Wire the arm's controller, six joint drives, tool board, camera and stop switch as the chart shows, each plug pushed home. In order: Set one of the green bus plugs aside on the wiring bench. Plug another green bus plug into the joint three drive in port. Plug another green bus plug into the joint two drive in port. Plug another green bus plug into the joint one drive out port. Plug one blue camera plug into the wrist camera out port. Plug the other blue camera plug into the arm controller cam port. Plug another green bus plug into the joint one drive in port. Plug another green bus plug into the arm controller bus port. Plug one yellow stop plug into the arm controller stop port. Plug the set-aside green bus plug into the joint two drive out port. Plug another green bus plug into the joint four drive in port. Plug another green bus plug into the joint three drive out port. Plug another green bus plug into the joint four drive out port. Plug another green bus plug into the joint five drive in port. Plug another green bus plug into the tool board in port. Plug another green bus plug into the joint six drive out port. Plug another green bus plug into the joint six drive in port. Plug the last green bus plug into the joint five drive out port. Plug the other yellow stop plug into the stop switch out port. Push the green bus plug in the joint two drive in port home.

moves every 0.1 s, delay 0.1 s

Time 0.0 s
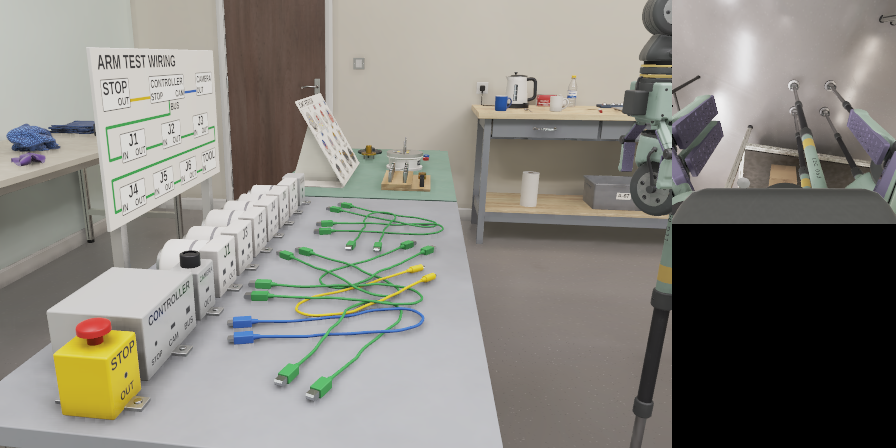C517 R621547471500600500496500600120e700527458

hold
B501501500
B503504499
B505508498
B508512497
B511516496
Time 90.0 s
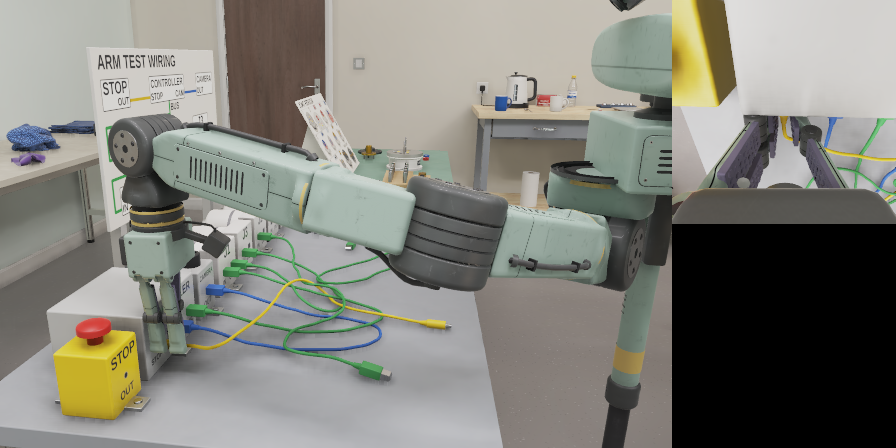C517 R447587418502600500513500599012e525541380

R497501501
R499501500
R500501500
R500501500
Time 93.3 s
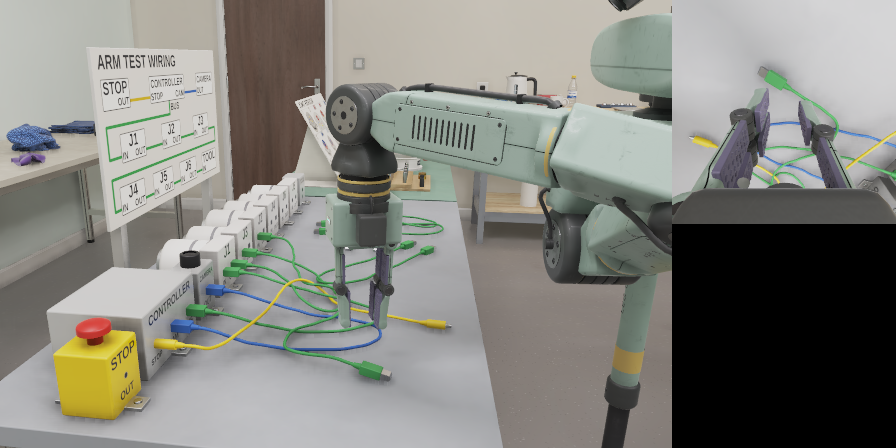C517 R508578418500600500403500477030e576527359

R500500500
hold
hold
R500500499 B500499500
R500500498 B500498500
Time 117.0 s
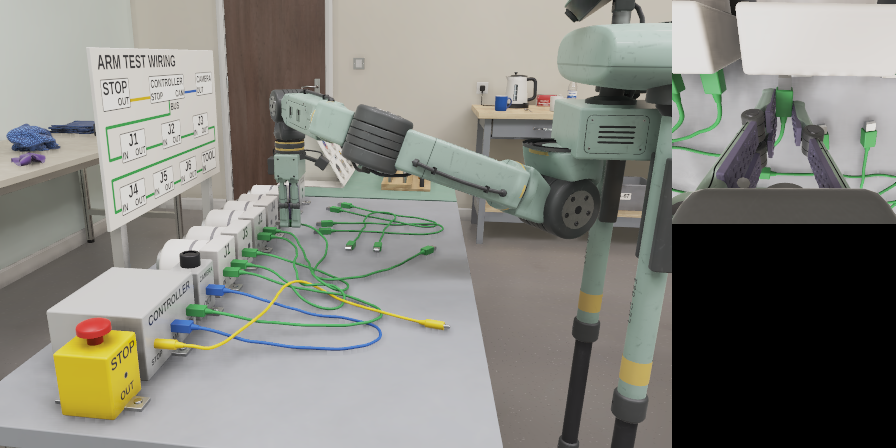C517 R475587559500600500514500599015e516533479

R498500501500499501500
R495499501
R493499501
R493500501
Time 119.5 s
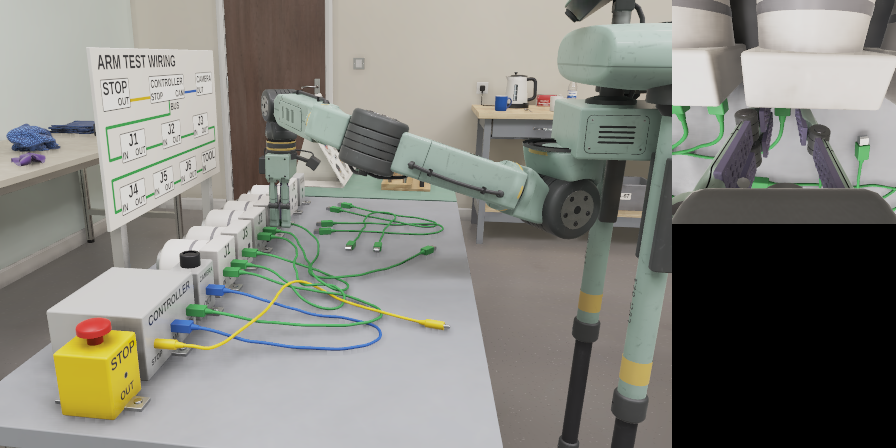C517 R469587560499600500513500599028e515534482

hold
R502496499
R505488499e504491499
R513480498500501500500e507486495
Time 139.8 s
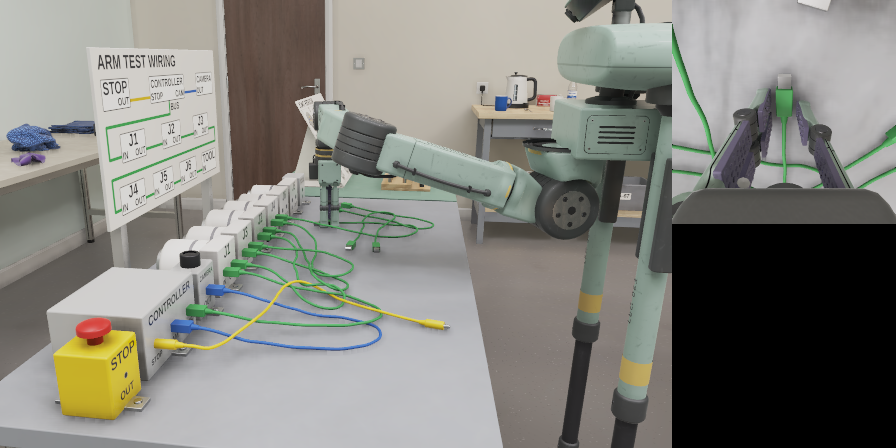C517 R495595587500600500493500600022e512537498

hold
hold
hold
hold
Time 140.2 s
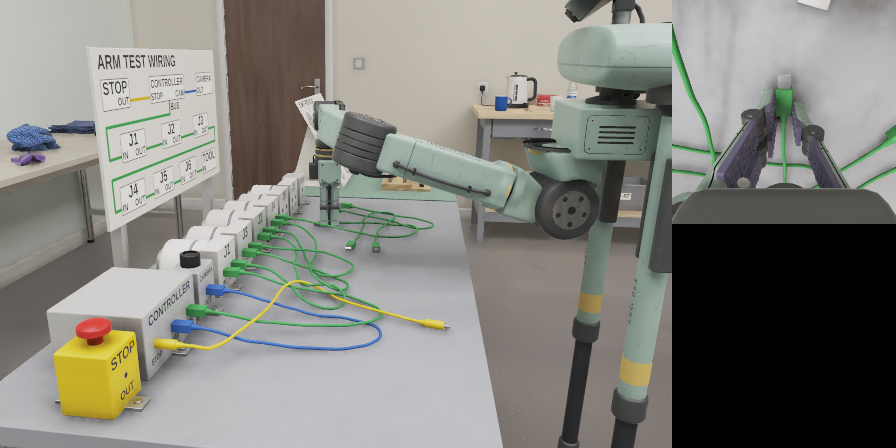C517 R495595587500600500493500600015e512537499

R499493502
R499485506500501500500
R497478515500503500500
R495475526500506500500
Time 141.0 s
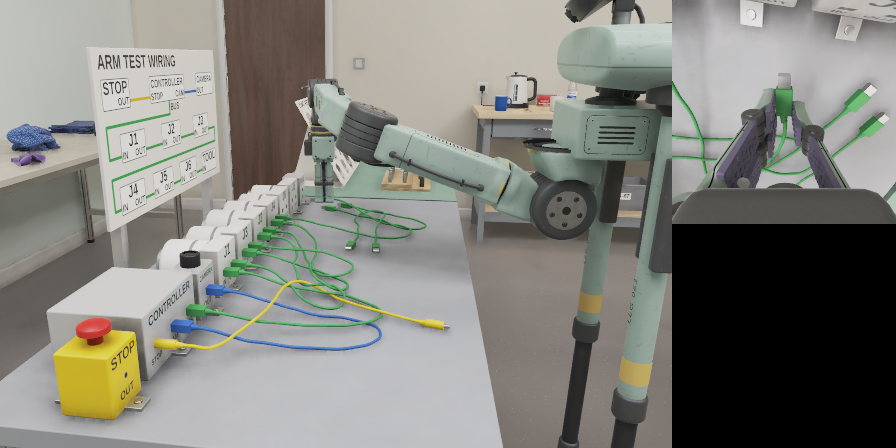C517 R491581603501600499507501600015e515534520

R481506520501507501500
R483517509500504501500
R488519502
R494515501
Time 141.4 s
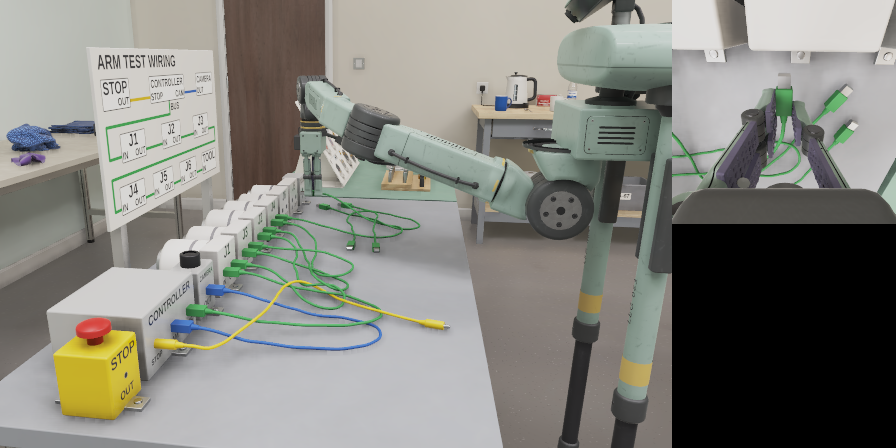C517 R484584610501600500515500599015e516538528

R498508500
hold
hold
hold
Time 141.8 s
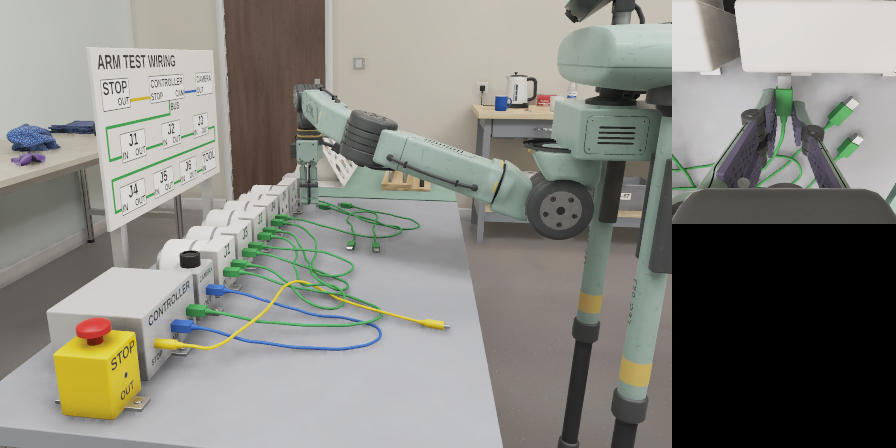C517 R483587610500600500515500599015e515539527

R498500500501500503500
R496501501501500505500
R494500501
R493500501
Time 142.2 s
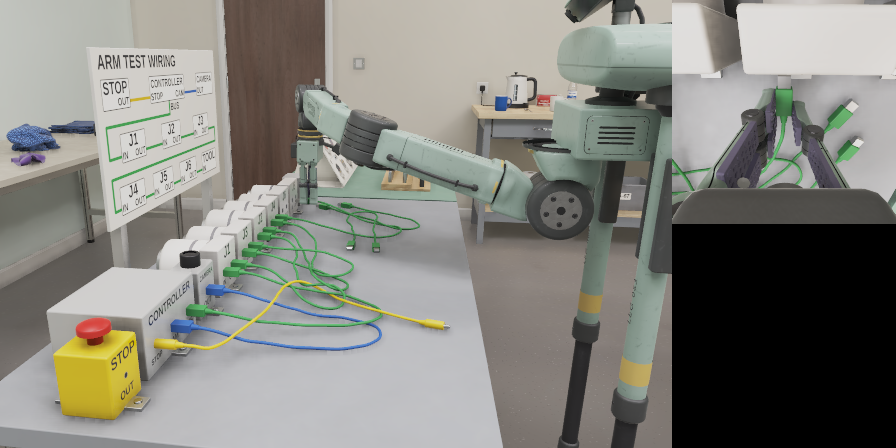C517 R482587611496600501515500599015e515538526

R493500501
R494500501
R492500501
R489500502
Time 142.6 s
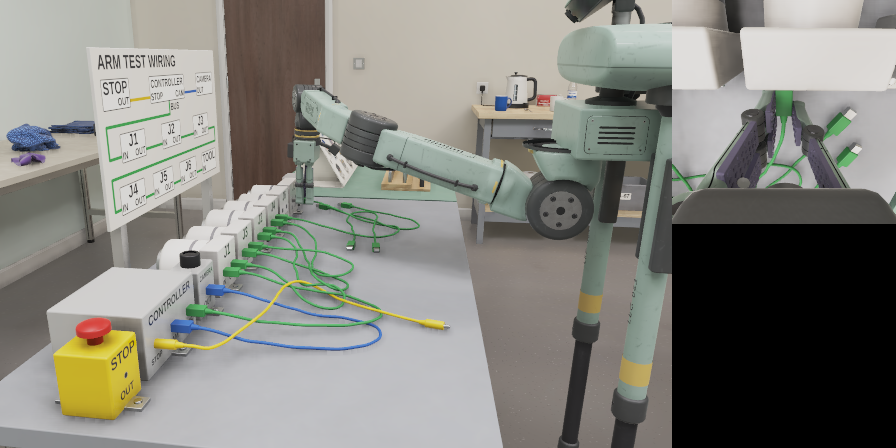C517 R480587611496600501515500599015e515539528

R488500502
R489501502
R489501502
R494501501501500502500
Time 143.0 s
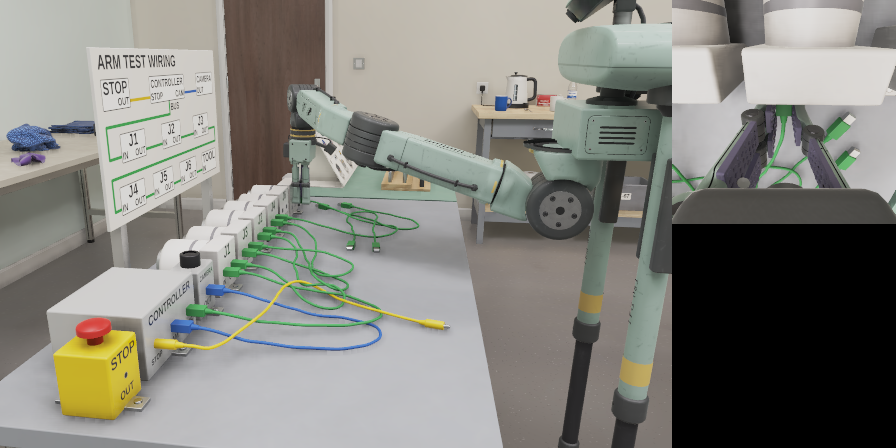C517 R477587611497600500515501599015e516540530

R496501500e500495496
R499501500
R500501500
R501500500
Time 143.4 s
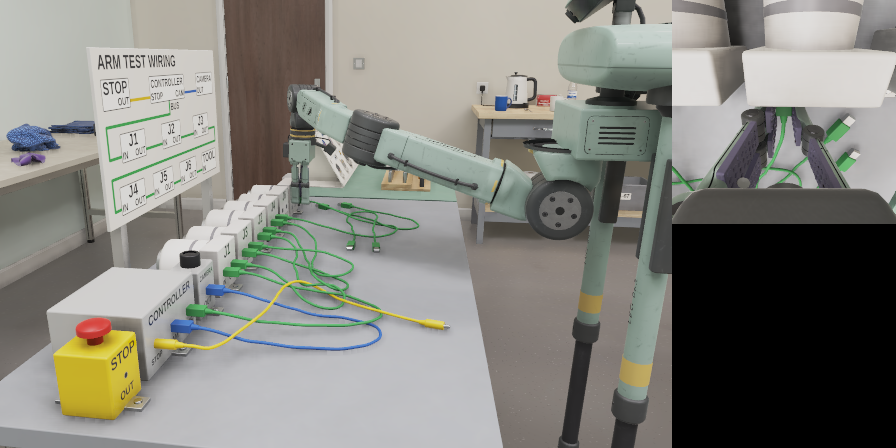C517 R477587611496600500515500599015e516539529

R501500500
hold
hold
R501500500500500500515
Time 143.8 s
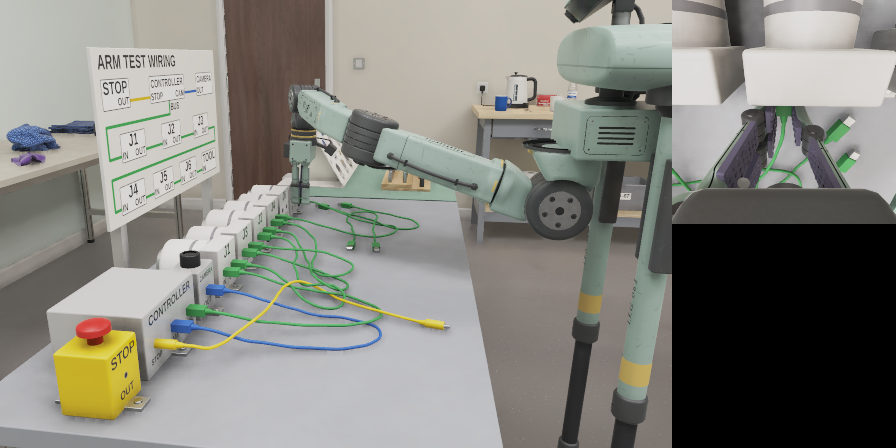C517 R477587611495600501515500599015e516539529

hold
hold
R500500499
hold
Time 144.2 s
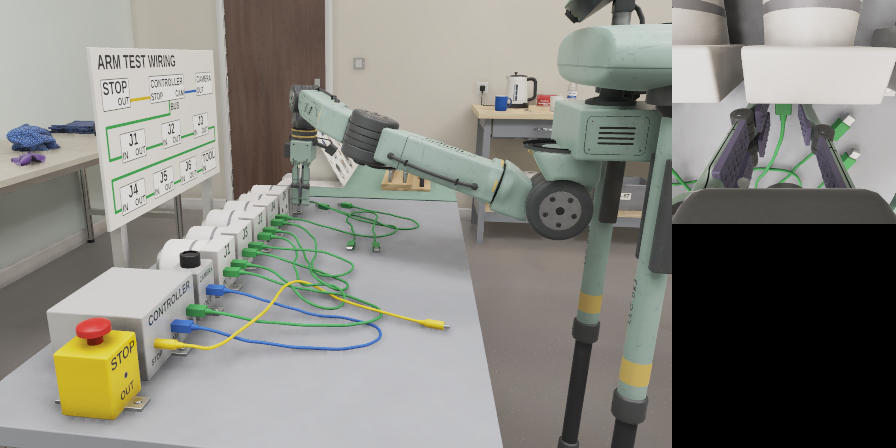C517 R478587611495600501515500599030e516539529

hold
R501496500
R504488500
R512481499
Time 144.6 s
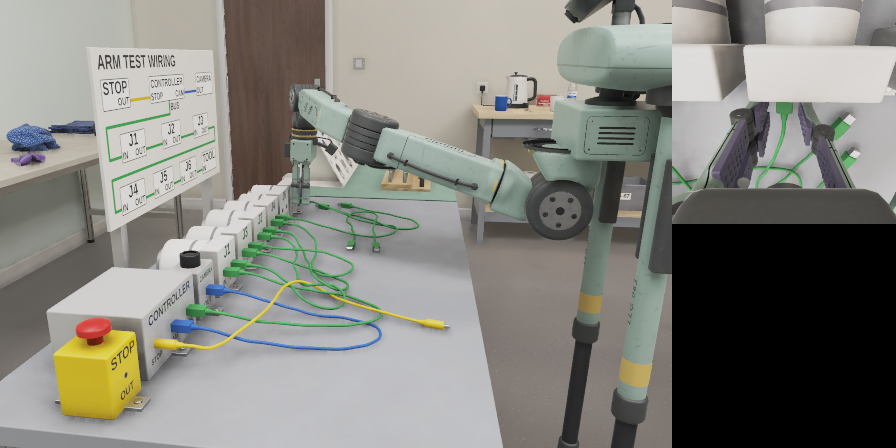C517 R478585611495600501515500599030e516538528

R524477499
R532481503500504499500
R535489512500510499500e503492505
R532499519499514498500e505497512
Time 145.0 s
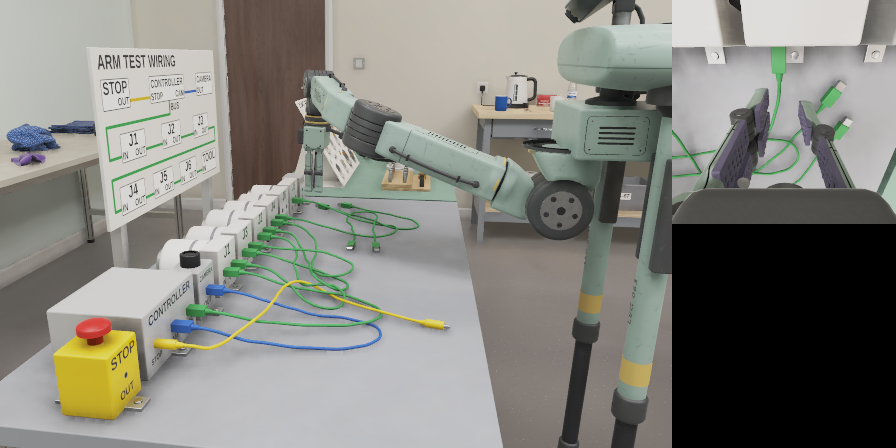C517 R488578612496600501518500598030e516534526

R528504521499516498500
R524506521499516498500
R521507520500516498500
R521507520500515498500
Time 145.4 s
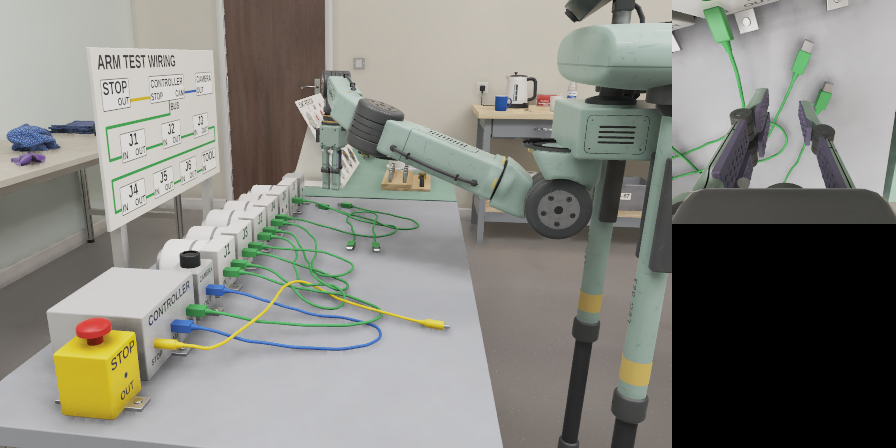C517 R499580620498600501540500592030e518534532

R519506518499513499500
R518505517499510499500
R515505515500508499500
R510503510
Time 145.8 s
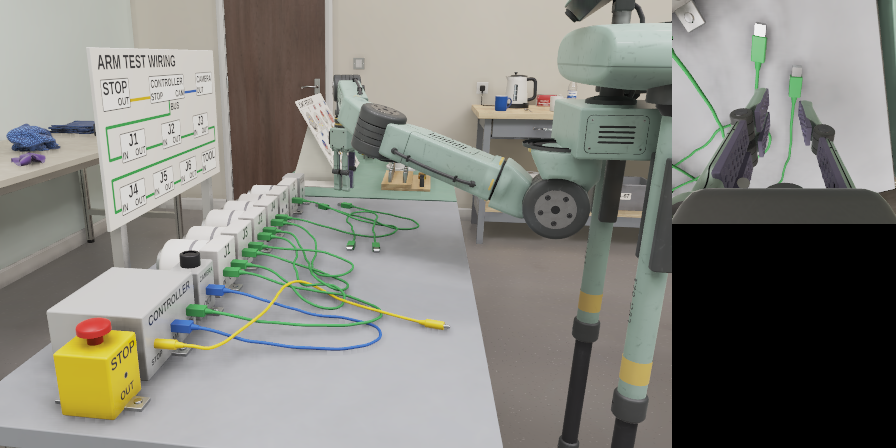C517 R507582628500600500555500584030e521537540

R505501505500502500500
Re503495501
hold
hold
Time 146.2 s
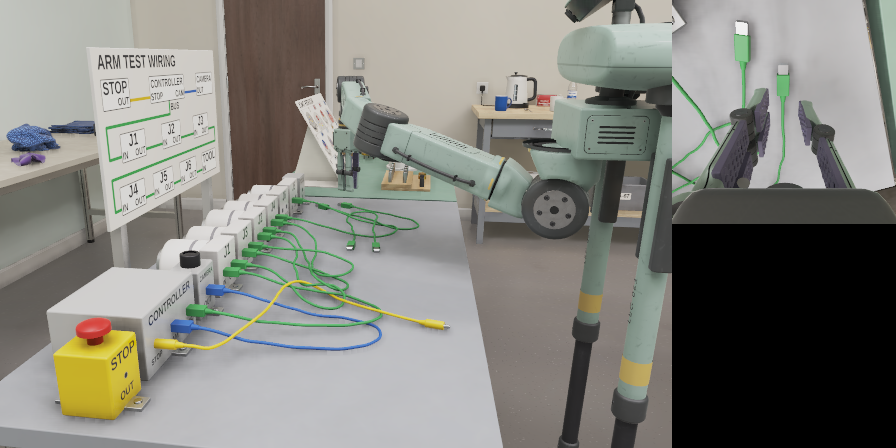C517 R509583630500600500558500582030e522537542

hold
hold
R500508500
R500517500
R499524500
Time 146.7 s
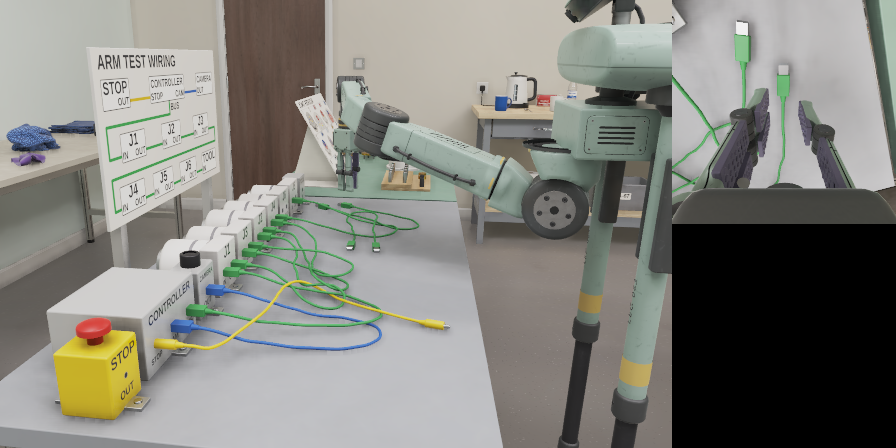C517 R509583630500600500558500582030e522537542

R500525500500501500500
R500522500
R500516500
R500508500
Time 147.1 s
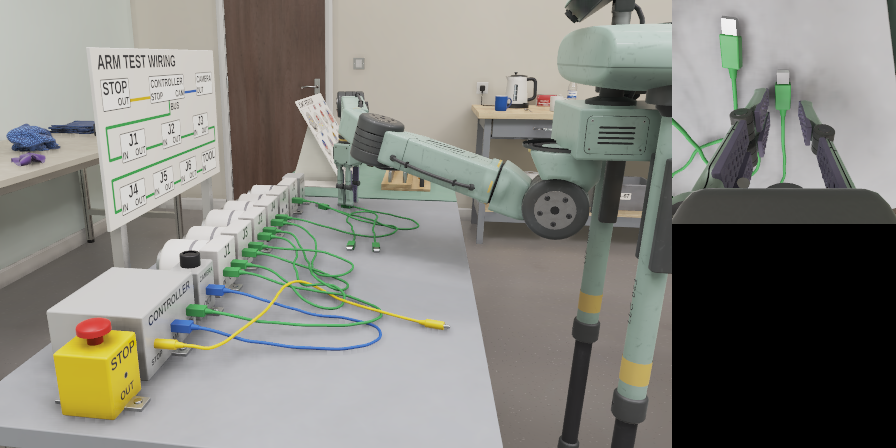C517 R509593630500600500558500581030e520542541

hold
R500500500
R500500500500500500470
hold
hold
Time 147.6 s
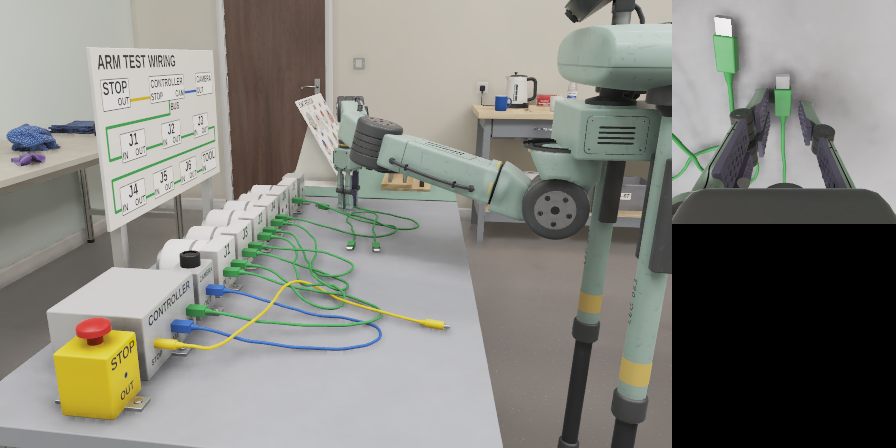C517 R509595630500600500558500581028e519543541

hold
hold
hold
hold
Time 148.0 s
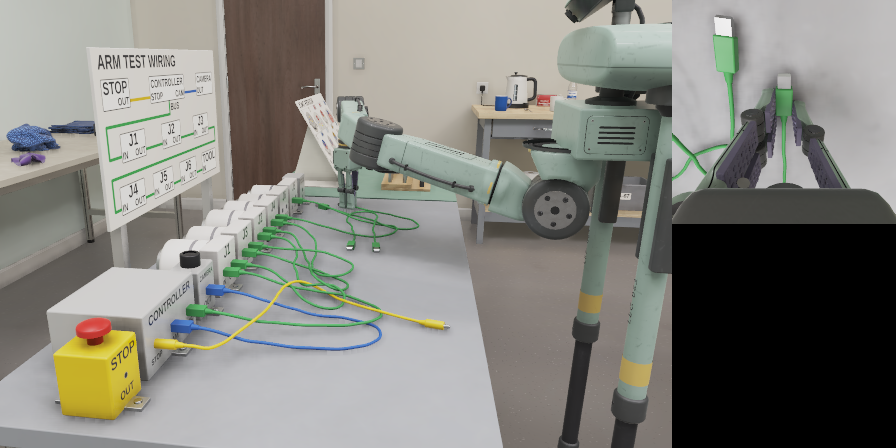C517 R509595630500600500558500581016e520543541

hold
hold
hold
R500491498
R500482493500498500500
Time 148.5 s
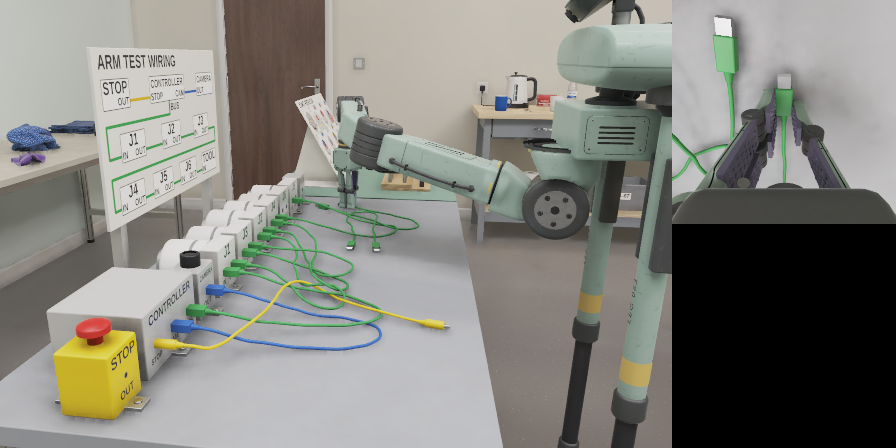C517 R509595630500600500558500581015e520543541

R502476480501492500500e495482478
R505479465500486500500
R506485453500480500500
R507492449500477499500
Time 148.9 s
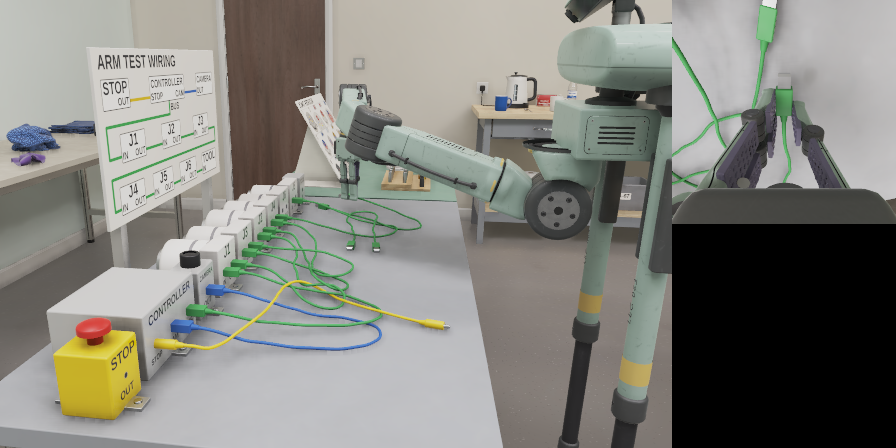C517 R510587620499600501547500588015e518537532

R507497450499477499500e492488450
R507499457499482499500e496489459
R505500467499488499500e498493468
R503500475499492499500
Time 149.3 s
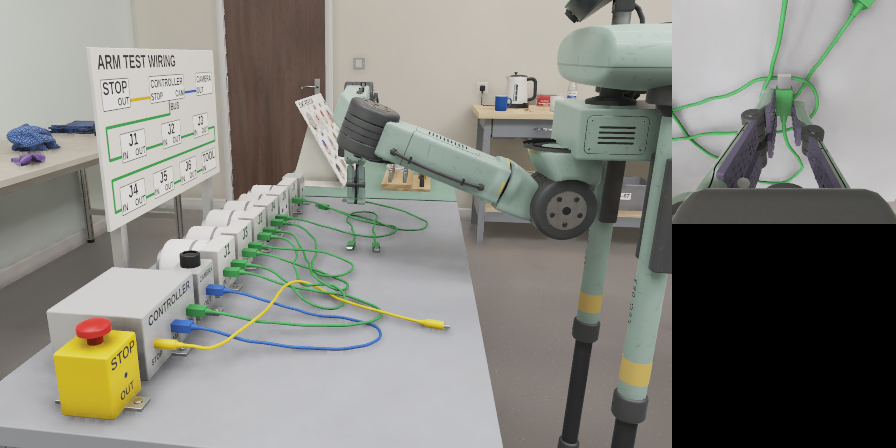C517 R513585601499600501520499598015e514532512

R502500486
hold
hold
hold
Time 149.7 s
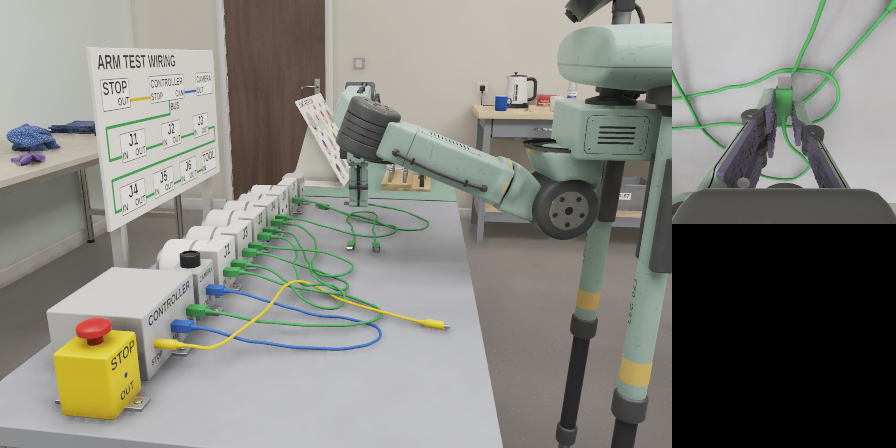C517 R514585596500600500515500599015e514532506

B500498500
B500493500
B500486500
B500477500
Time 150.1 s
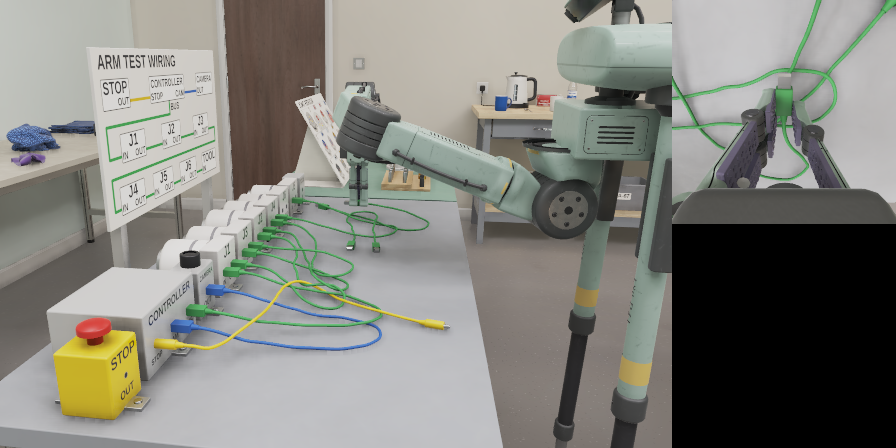C517 R514585598500600500515500599015e514532508

B500470500
B500464500
B500461500
B500460500
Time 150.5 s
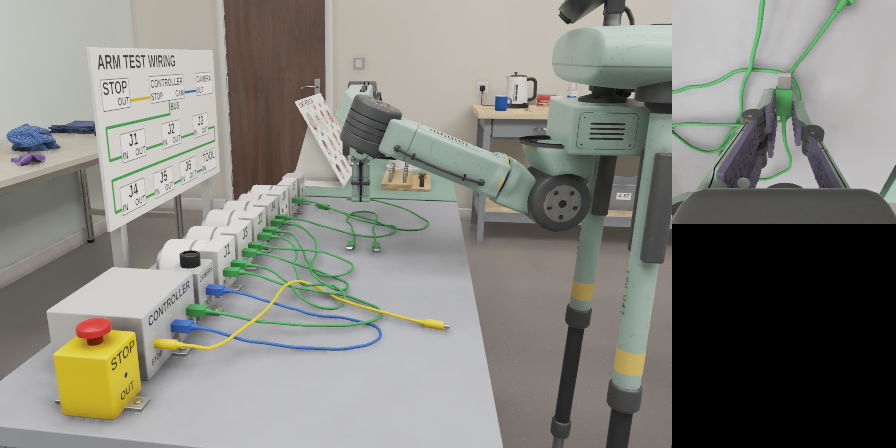C517 R516585610500600500515500599015e515532518

B500459500
B500461500
B500463500
B500468500
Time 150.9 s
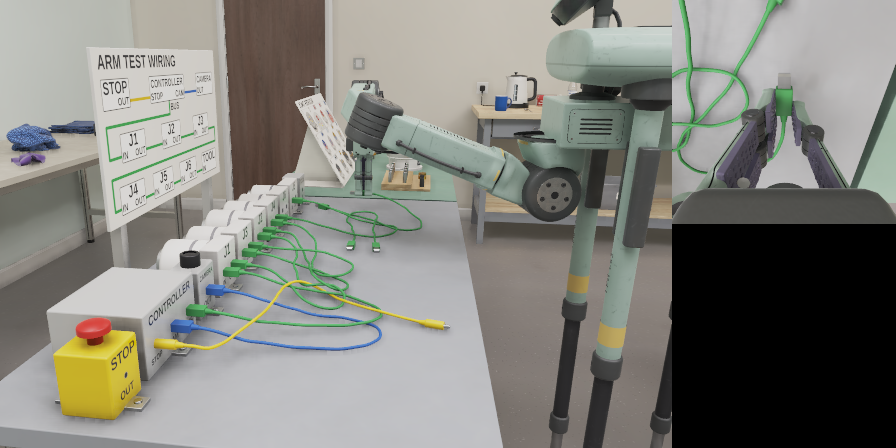C517 R518585626500600500515500599015e518532535

B500474500
B500482500
B500490500
hold
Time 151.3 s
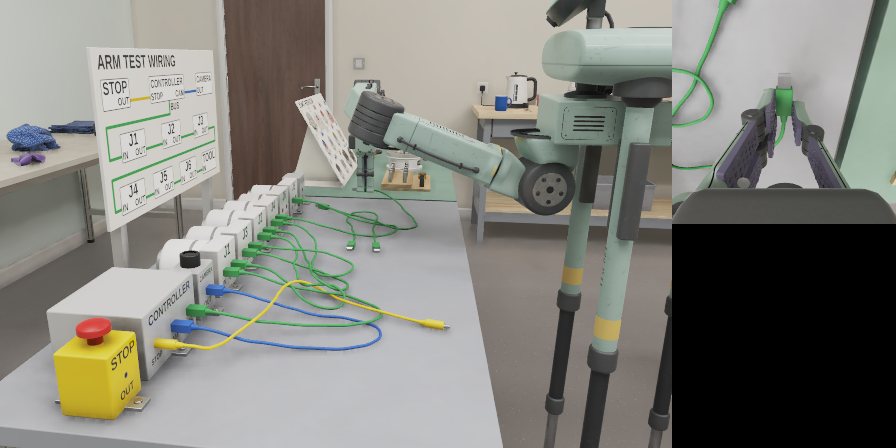C517 R520585636500600499515500599015e520532546

hold
hold
hold
hold
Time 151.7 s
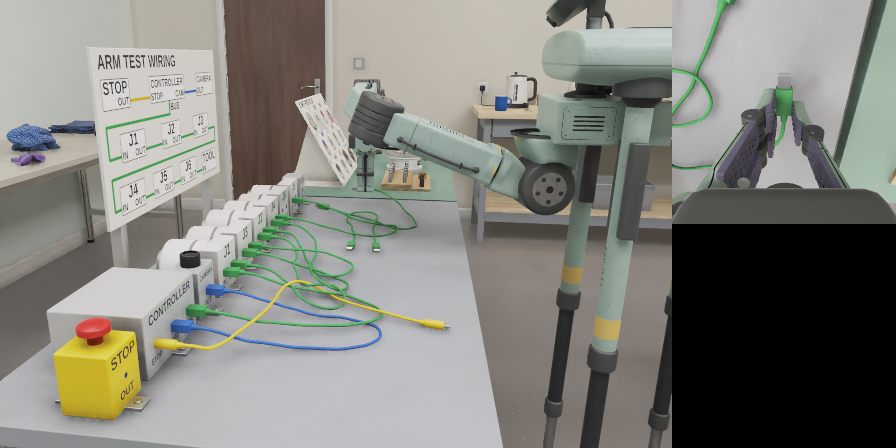C517 R520585636500600500515500599015e520532546

R492500501
R482501503
R470502505
R461502506
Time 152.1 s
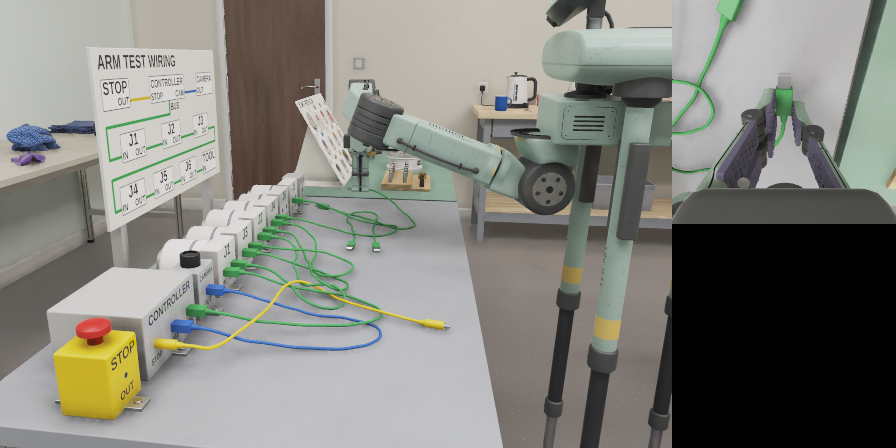C517 R515585637500600500515500599015e519532547

R455502507e499506513
R454502508e500505516
R461503507e500506515
R467504506e500507514
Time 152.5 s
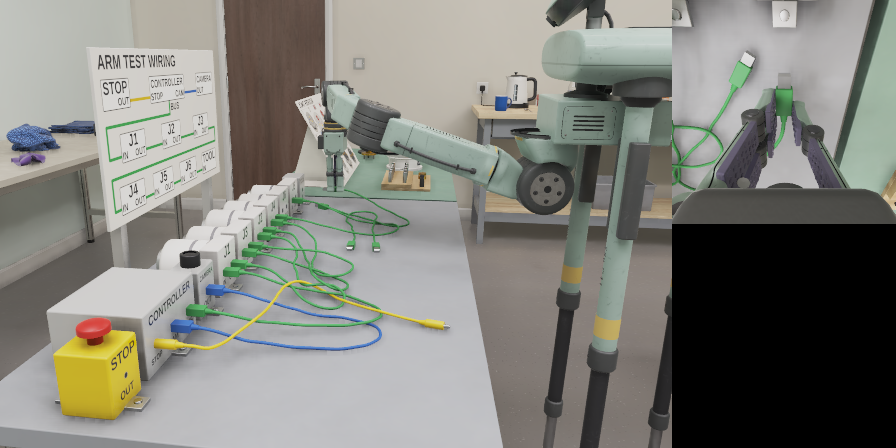C517 R497586640501600499515500599015e519536553

R476503504e501504510
R483501502
R491500501
hold
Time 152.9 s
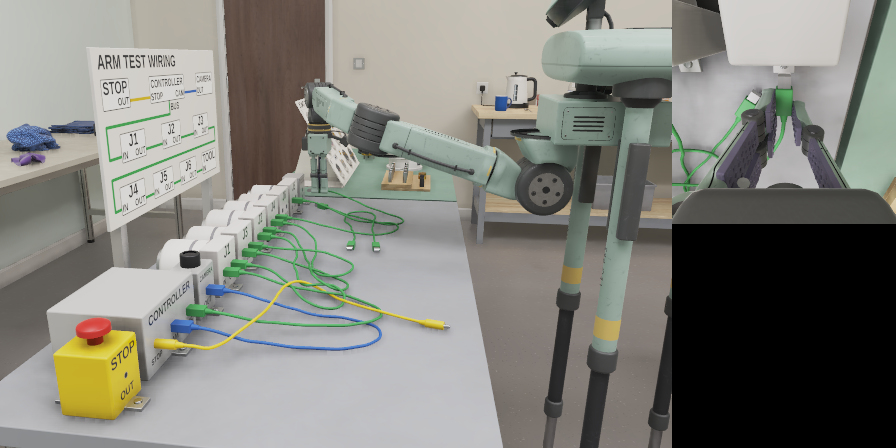C517 R488587641500600500515500599015e519538558

hold
hold
R498499501500499501500
R495499501
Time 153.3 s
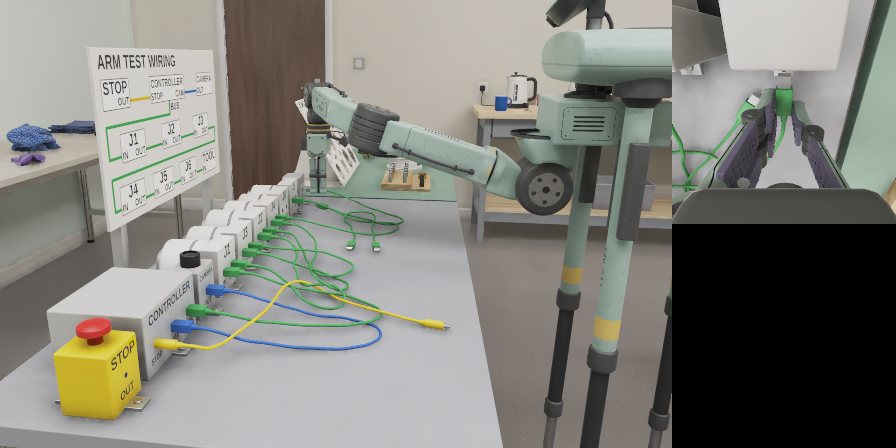C517 R487587641500600500515500599015e519538558

R494500501
R494501501
R494500501
R494500501
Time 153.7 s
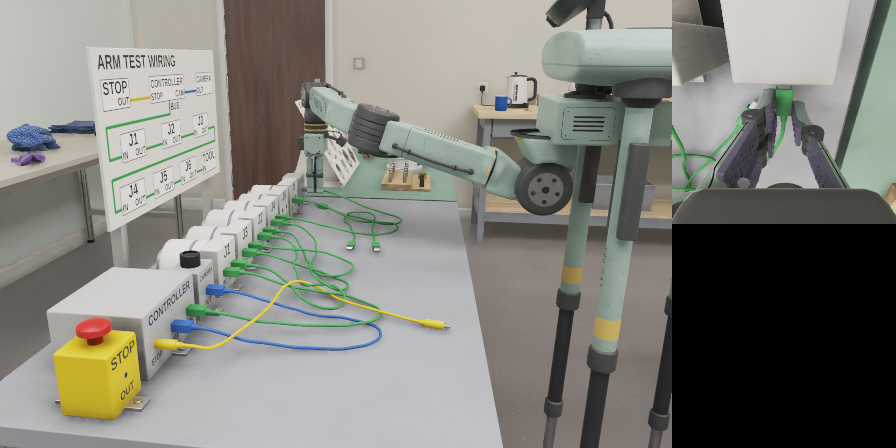C517 R485587642499600500514500599015e519538559

R492500501
R490500502
R488500502
R489500502
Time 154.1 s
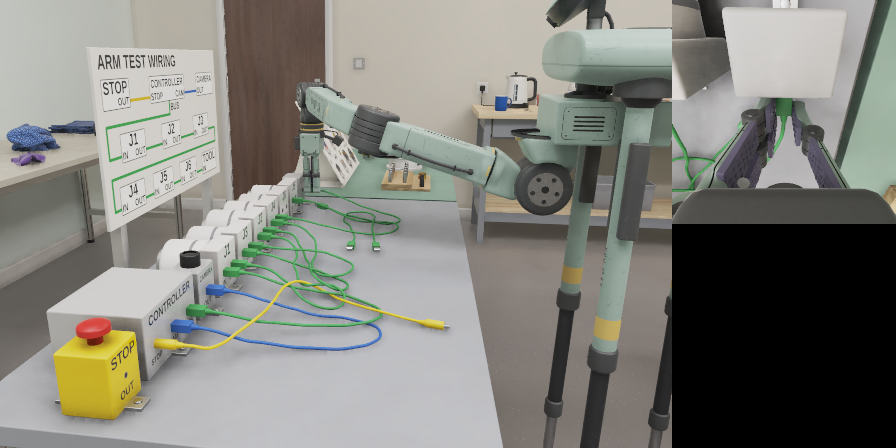C517 R483587642501600499514501599015e520539562

R490501502
hold
R496501501
R499501500
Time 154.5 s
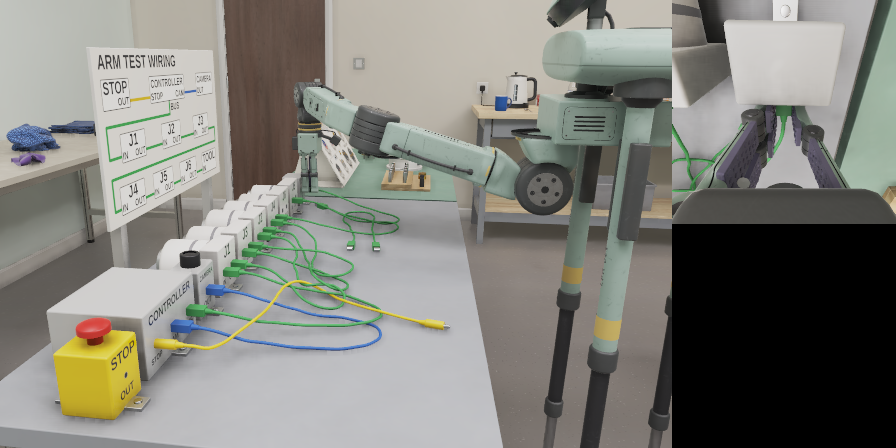C517 R482587642501600499514501599015e520539562

R501500500501500502500
R502500500
hold
hold
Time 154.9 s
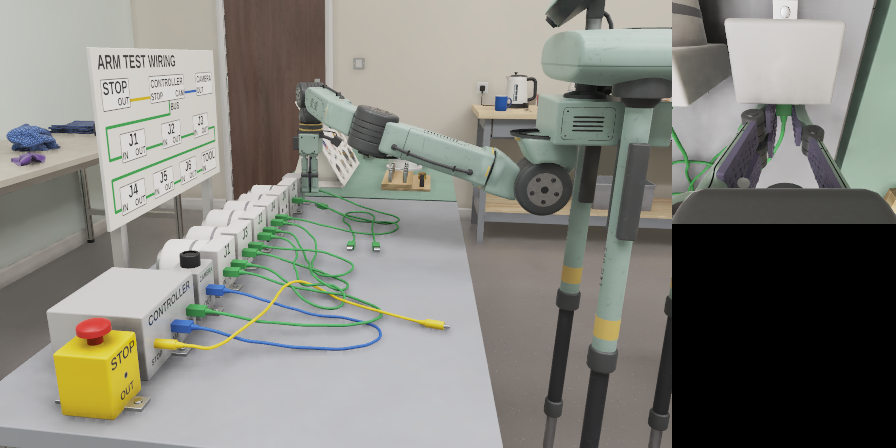C517 R482587642499600500514500599015e519539561

R501500500500500500515
hold
hold
hold
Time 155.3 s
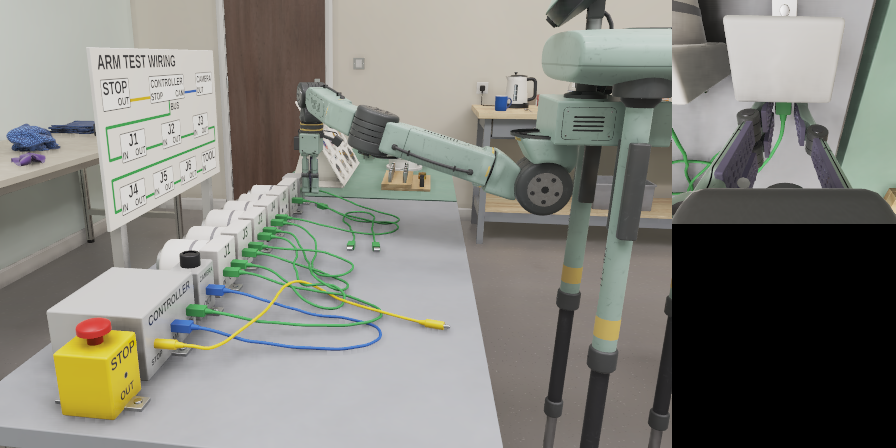C517 R482587642499600500514500599025e519539561

hold
hold
R501499500
R503493500
R506485499e503489499
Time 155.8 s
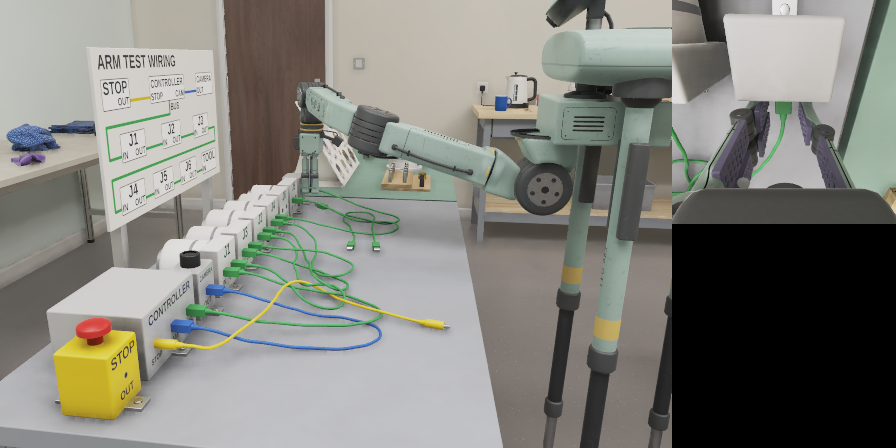C517 R483587642499600500514500599030e519539561

R515479497500501500500e503485493
R523478493500504500500e502485486
R523487483500517499500e498492476
R517498474500530499500e495500468
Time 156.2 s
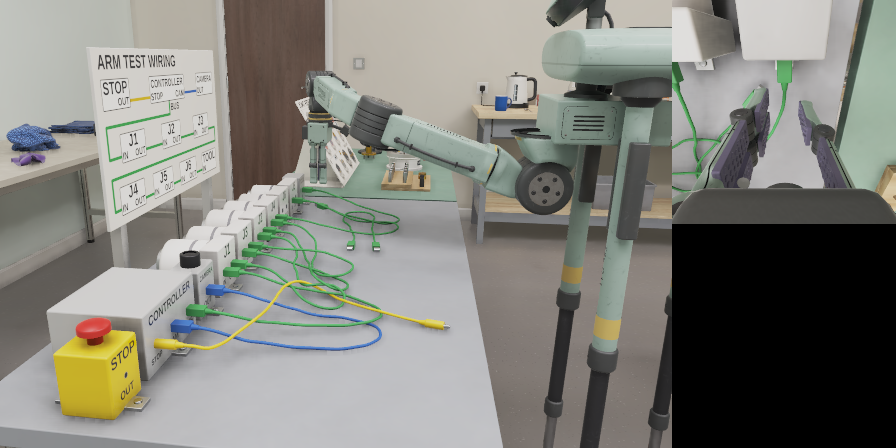C517 R491579639498600500524500597030e520533555

R509506472500533499500e494505468
R504509475499530499500e496506474
R502509480499523499500
R501508484499516499500
